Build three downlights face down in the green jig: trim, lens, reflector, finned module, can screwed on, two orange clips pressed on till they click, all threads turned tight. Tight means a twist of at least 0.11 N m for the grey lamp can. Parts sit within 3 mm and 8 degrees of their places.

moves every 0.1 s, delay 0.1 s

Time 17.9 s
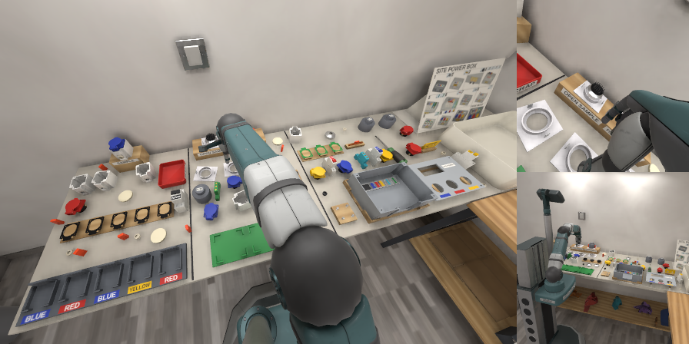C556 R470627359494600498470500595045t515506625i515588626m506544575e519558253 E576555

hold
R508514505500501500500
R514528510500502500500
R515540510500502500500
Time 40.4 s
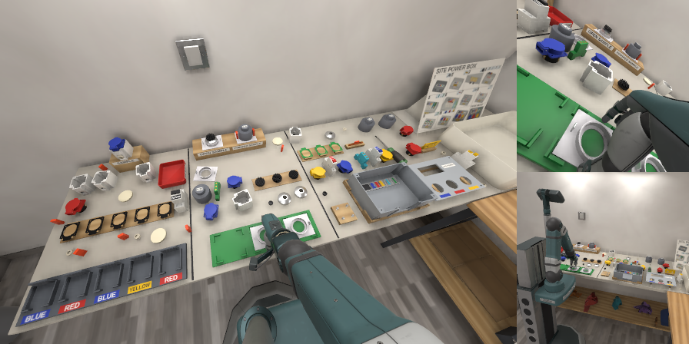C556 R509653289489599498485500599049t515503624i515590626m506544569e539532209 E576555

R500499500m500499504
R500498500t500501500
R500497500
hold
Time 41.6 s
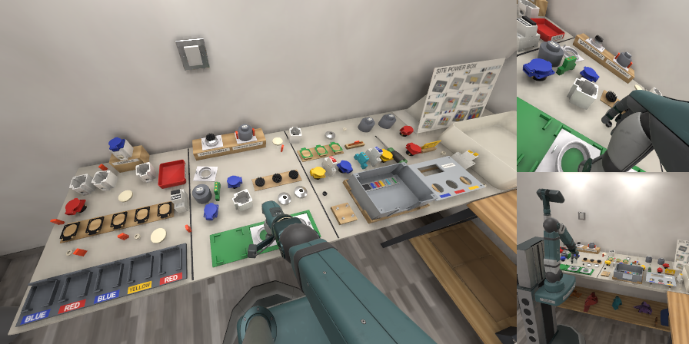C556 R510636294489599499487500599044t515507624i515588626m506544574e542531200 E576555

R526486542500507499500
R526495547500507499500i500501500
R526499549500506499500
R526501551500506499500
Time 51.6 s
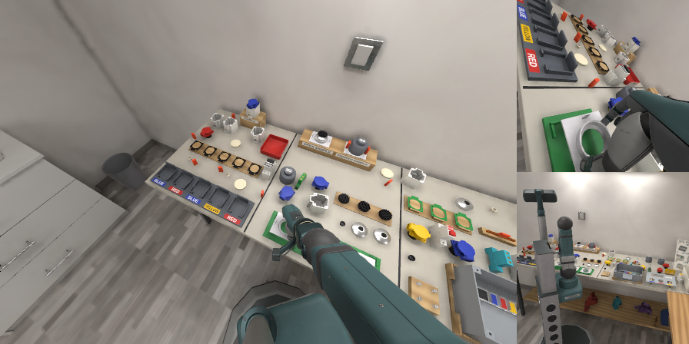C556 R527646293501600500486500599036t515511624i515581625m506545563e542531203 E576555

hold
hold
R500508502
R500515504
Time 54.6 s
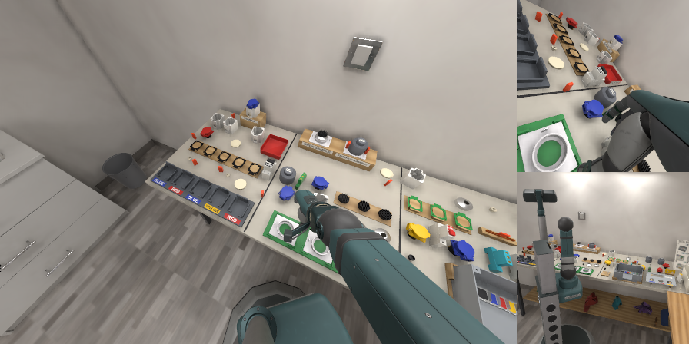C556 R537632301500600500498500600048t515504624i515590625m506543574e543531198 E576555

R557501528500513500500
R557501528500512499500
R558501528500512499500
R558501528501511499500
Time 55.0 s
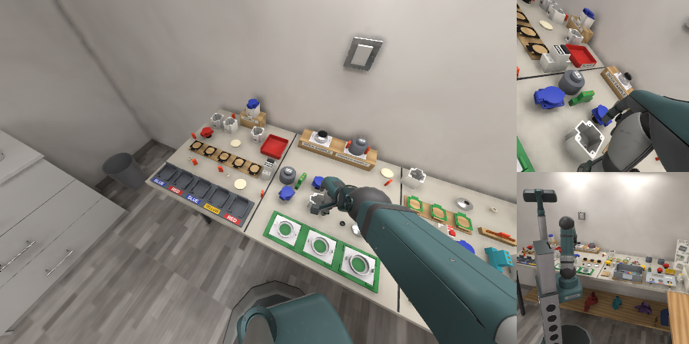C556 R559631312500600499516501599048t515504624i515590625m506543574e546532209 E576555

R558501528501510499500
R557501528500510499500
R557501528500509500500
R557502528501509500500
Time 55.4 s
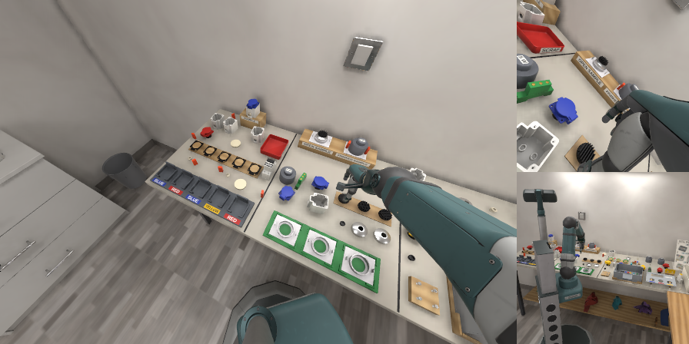C556 R581631324500600499530501595048t515504624i515590625m506543574e552536222 E576555

R557502527501508499500
R557502527501507499500
R557501528500507499500
R556501528500507500500
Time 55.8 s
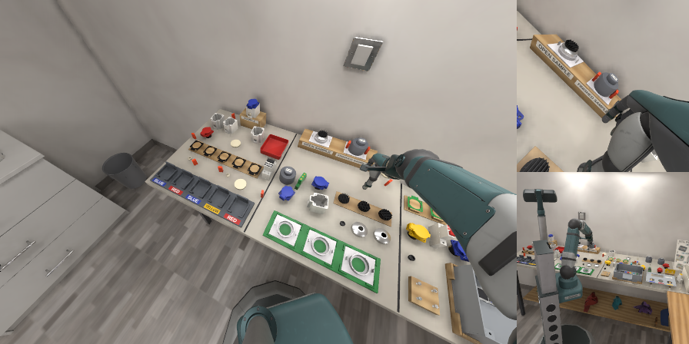C556 R603631336500600500541501591048t515504624i515590625m506543574e561543234 E576555

R555502528501506500500
R555502527501506499500
R555501527501505499500
R553501527501505499500
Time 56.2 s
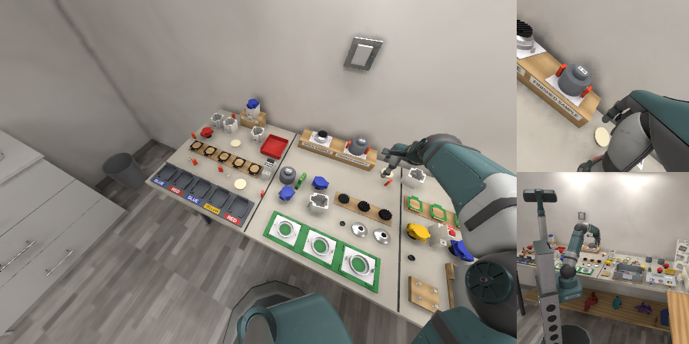C556 R624631347499600499549501587048t515504624i515590625m506543574e572554246 E576555

R544502522501504499500
R533502516
R518501508
R507501503501501500500
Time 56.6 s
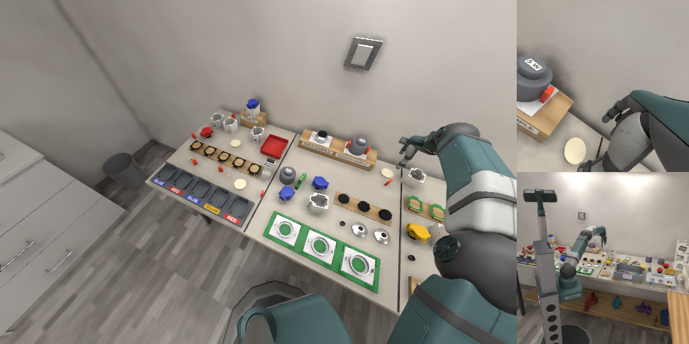C556 R642631356500600500554500584048t515504624i515590625m506543574e582571256 E576555

hold
R500500500500500500500
R500500500
hold
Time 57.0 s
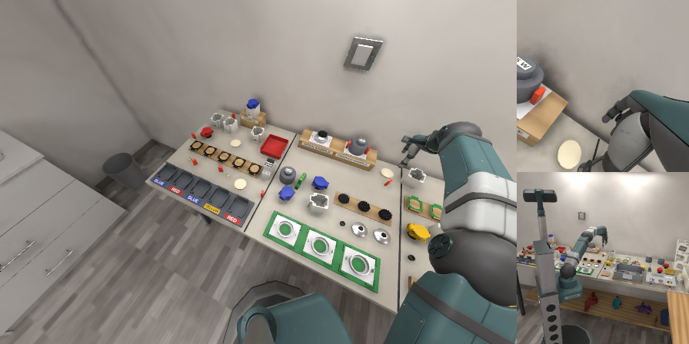C556 R644631357500600500555500584048t515504624i515590625m506543574e583573257 E576555

hold
Rt500498500i500502500
Rt500493500i500508500
Rt500488500i500513499
Rt500487499i500513498
Rt500491498
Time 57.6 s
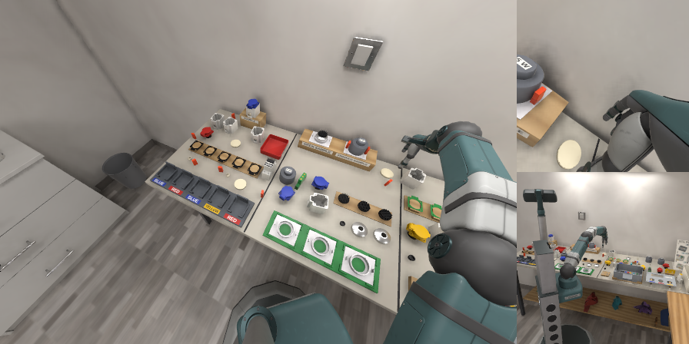C556 R644631357500600500554500584058t515497625i515598625m506543574e583573257 E576555

hold
hold
hold
hold
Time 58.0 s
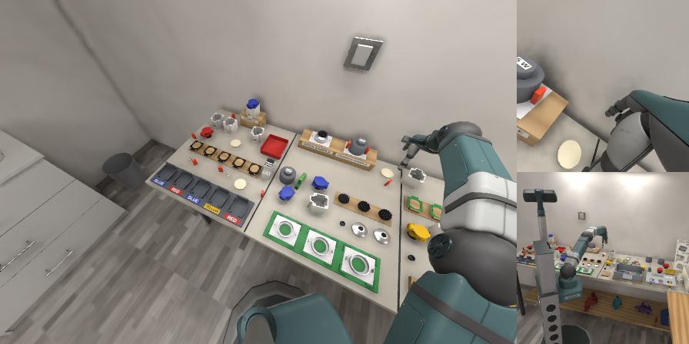C556 R644631357500600500554500584071t515488623i515605624m506543574e583573257 E576555

Rt500501501i500498501
R501503500501502501500t501516501i500483500
R501507499502504502500t500518498i500483499
R501509499502505503500i500487496
R501508499502506503500t500509492i500494492
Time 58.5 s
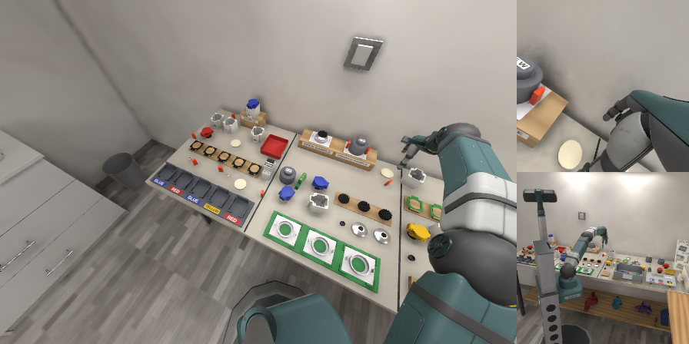C556 R644633357499600501556500583051t515501624i515591625m506543574e583573257 E576555

R501509499502506503500t500503494i500496492
R502509499502505503500t500503494i500496492
R502508499503505503500t500502498i500499500
R501508499503505503500t500506497i500496500m500500498
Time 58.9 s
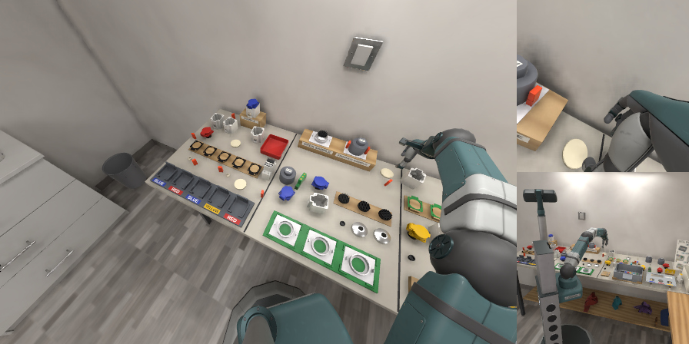C556 R644636357494600504563500578039t515509616i515583615m506543574e584573257 E576555

R501508499503505503500t500502499i500498500m500500499
R501509499503505503500t500503499i500496498m500500498
R501509499503505503500t500502500m500500497
R501510499502505502500
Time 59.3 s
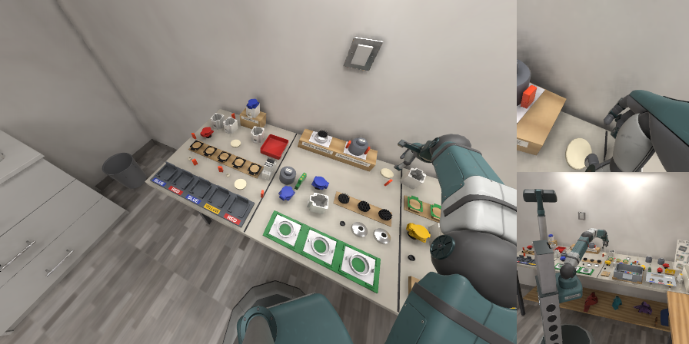C556 R645640357491599509568500573034t515513614i515580615m506543573e584573256 E576555

R501518499501503502500m500500497
R500529499i501499499m500500497
R500532500t500497498i500503499m500500504
R500530500
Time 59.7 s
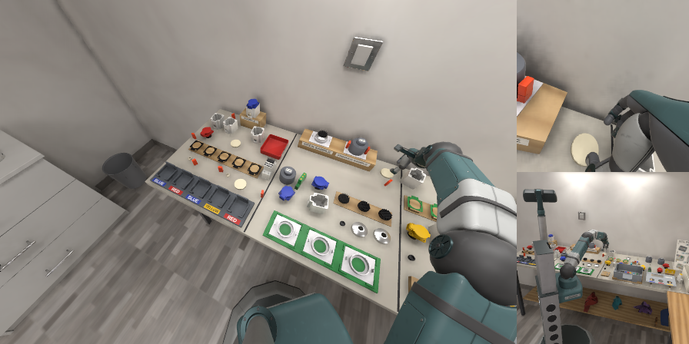C556 R645647357488599511572501570031t515515614i515578614m506543569e585575257 E576555

R500527500
R500522499
R500516499
R500510500
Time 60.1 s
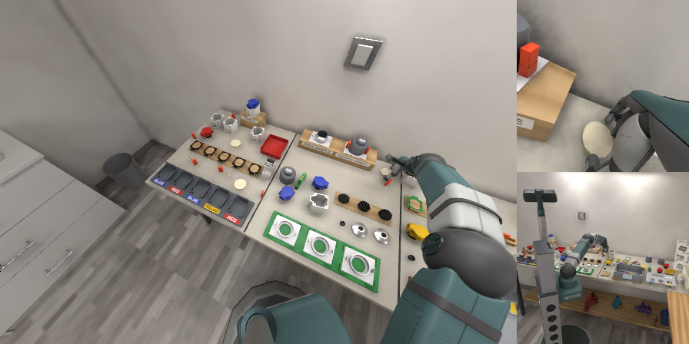C556 R645659357488599511572501570035t515512612i515582613m506543574e586579259 E576555

R500508500
R500508500500500500500t501505495i501495494
Ri501495495
Rt501505496
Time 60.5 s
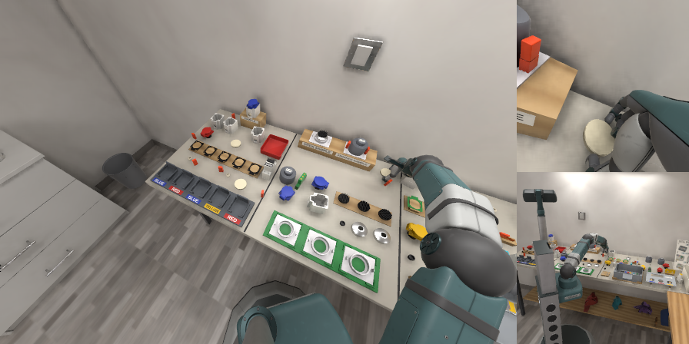C556 R645660357489599511572500570034t515513610i515581612m506543574e586580259 E576555

Rt500500501i500500501
Rt499502501i500497501m500500498
Rm500500497
Rt499503499i500497499m500500497
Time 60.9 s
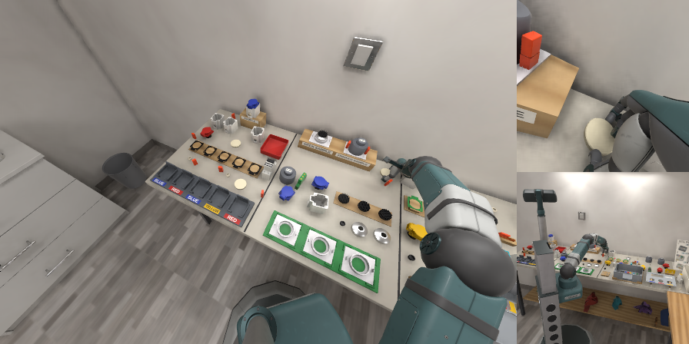C556 R645660357489599512572500570030t516516607i516579609m506543574e586580259 E576555

Rm500500497
Rm500500497
hold
Rt500502500m500500497
R500496500
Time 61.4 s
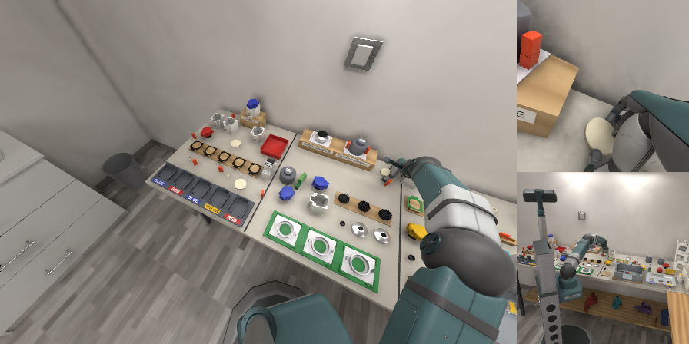C556 R645661357489599512572500570030t516517607i516579608m506544569e586580259 E576555

R500484500
R500466500m500501498
R499452499
R492450495500499500500
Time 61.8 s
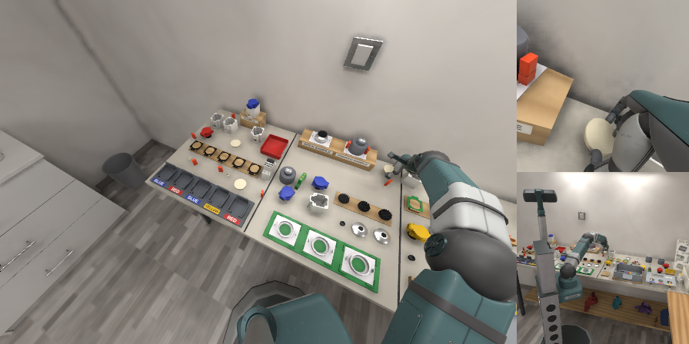C556 R645652357489599511572500570030t516516607i516579608m506544566e585577258 E576555

R478456489500498500500
R464467481500497500500
R455482476500496500500
R450494474500495500500
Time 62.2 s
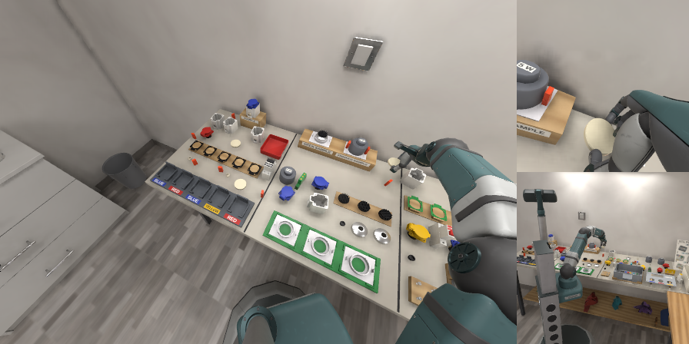C556 R635636351489599512570499572030t516516607i516579608m506545565e579563251 E576555

R448499474499495501500
R448500474499495501500
R448500474499494501500
R447500474500494500500
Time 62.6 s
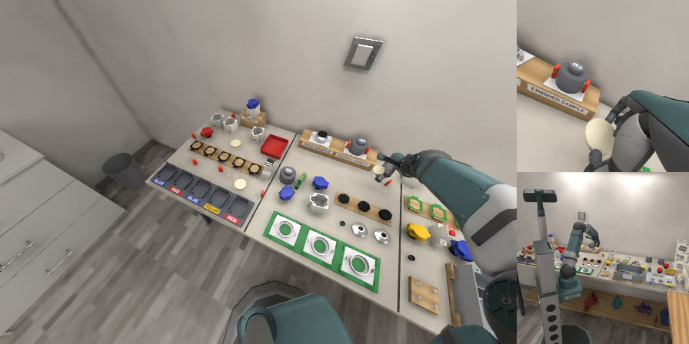C556 R614635340488599511564499576030t516516607i516579608m506545565e568549241 E576555

R447500474500493500500
R447500474499493500500
R447500474499493501500
R447500474499492501500
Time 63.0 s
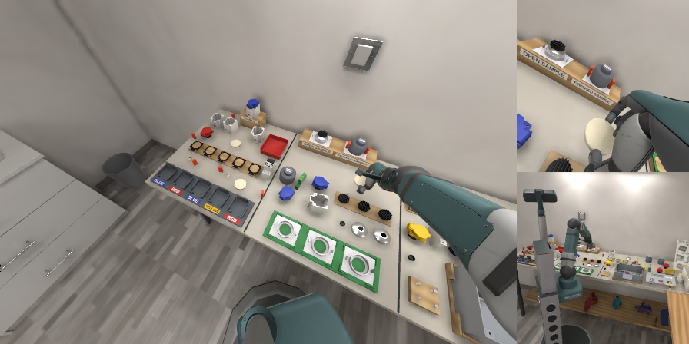C556 R593635329487599510557499582030t516516607i516579608m506545565e558540229 E576555

R447500474499492501500
R447500475499491500500
R447500475500490500500
R446500474500490500500
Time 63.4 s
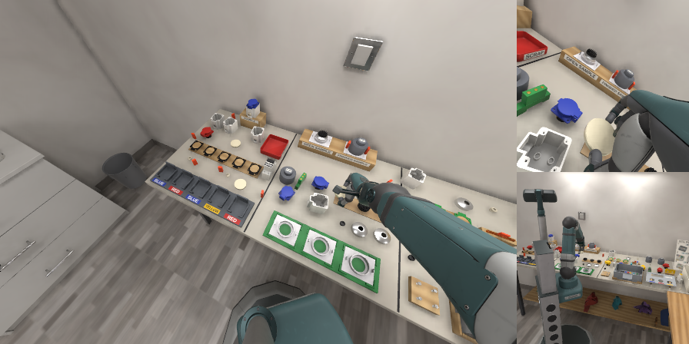C556 R573635318486599508547499588030t516516607i516579608m506545565e550534218 E576555

R446500474499490501500
R446500475499489501500
R445500475499488501500
R445501476500487500500
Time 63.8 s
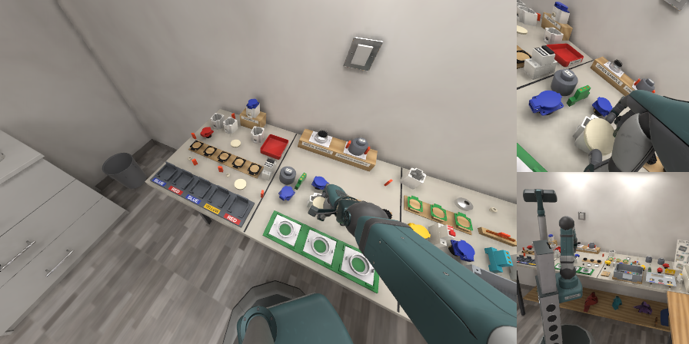C556 R552635307485599506533499594030t516516607i516579608m506545565e545532206 E576555

R445505478500486500500
R450515483499487501500
R458529489499490501500
R472535491499493501500
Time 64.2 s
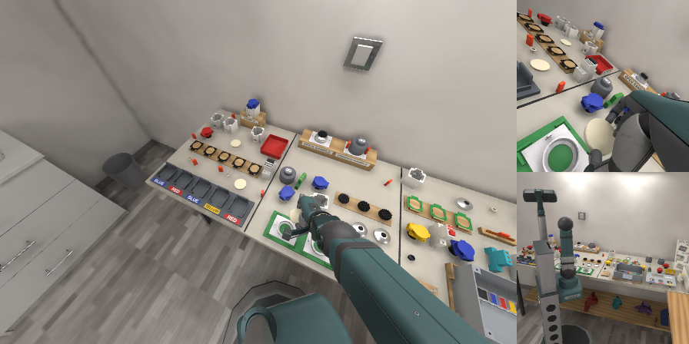C556 R533639298485599503516500599030t516516607i516579608m506545565e543531200 E576555

R485531490
R494521490
hold
R499502499
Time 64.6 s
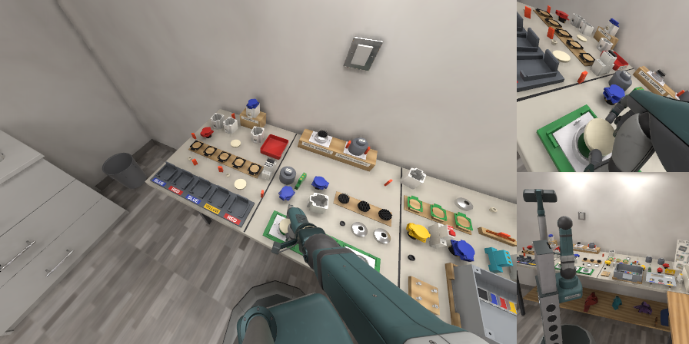C556 R528651294484599501511500599030t516516607i516579608m506545565e542532207 E576555

hold
hold
R499505500500499500500
R499510500
R499511500
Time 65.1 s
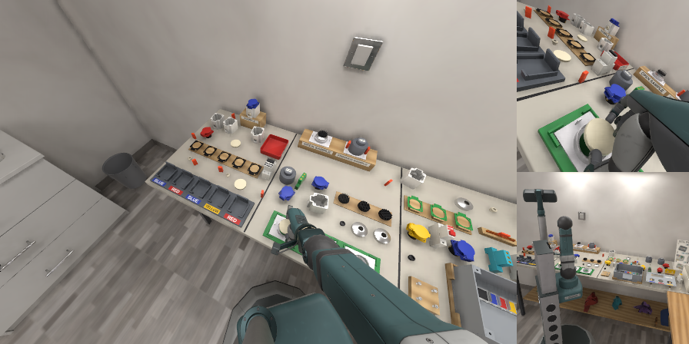C556 R527651294484599501511500599030t516516607i516579608m506545565e542532208 E576555

R500508500t500502500
R500504499t500501500i500499500
Rt500499500i500501502
Rt499497502i499503505
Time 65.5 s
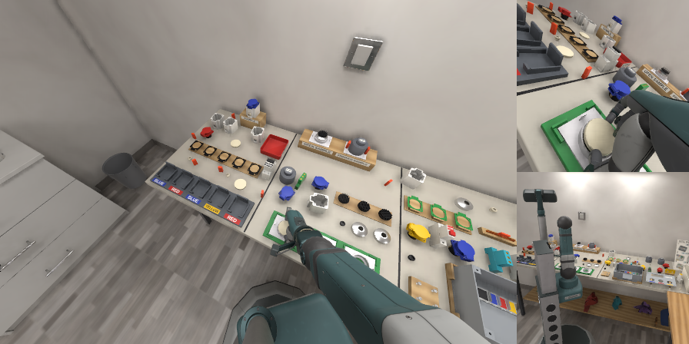C556 R527655294484599501510500599030t516516607i516579608m506545565e542533212 E576555

Rt499496503i499504506
R500501500500500500500
Ri500505504
R500502500i500506503
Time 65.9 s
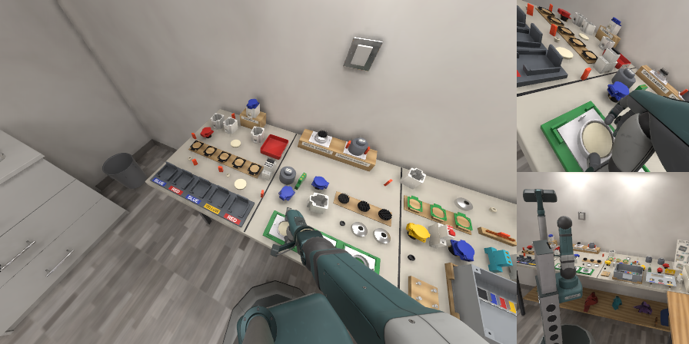C556 R527654294484599502510499599034t515513610i515578612m506545565e542533211 E576555

Ri500508504
R499502500
Ri499510503
R499503501
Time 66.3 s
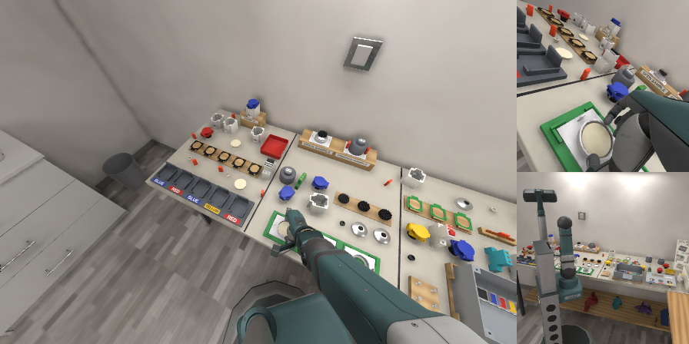C556 R527653294484599503510499599034t515512610i516578614m506545565e542532211 E576555

Ri499511503
R499501502i498512502
R498492508i498513502
R497481513t500499502i499508500m500500501
R496464509500499500500i500495497m500499504
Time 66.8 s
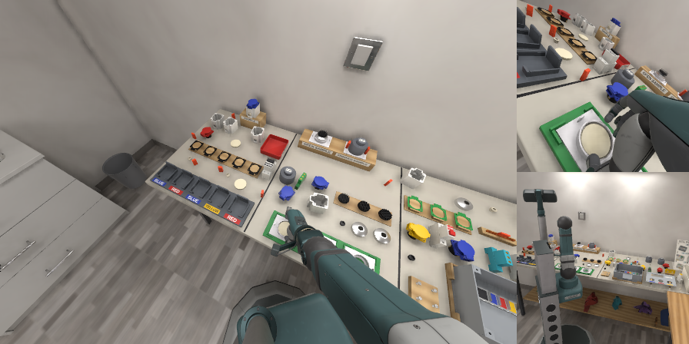C556 R527652295484599502510500599040t515512610i514589617m506545565e542532210 E576555

R495454504500497499500i501492496m500500506
R486456509500493497500i501493497m500500506
R475467519499489497500t500501500m500500505
R466482531499488496500
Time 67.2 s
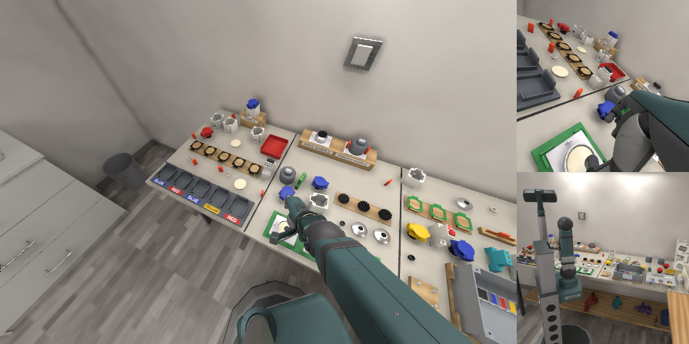C556 R523635300486599501504500600037t515511612i515582613m506544572e542531201 E576555

R463492537500488497500
R461498539501488497500
R460500540501489497500
R460500540501489497500
